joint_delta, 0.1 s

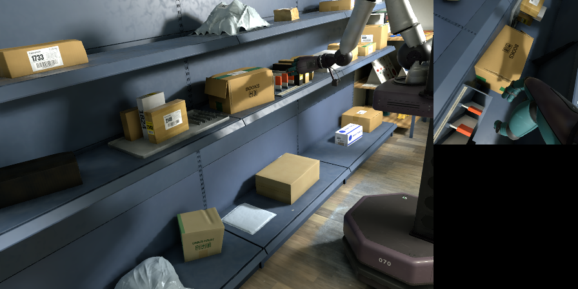R joints -16 24 -4 136 -1 -57 -78, 542 77 921, 87 -41 -27, 42 91 0, 47, tips 15 16 124, 23 78 125, 6 78 125, -10 40 66, -21 40 60. Torso joints 585. Base. Camera -362 1448 1258, 68 -62 -39, -70 -71 -10

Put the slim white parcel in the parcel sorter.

R433501517495656493431501t500500500m500500500r500500501l500500500 B500500500
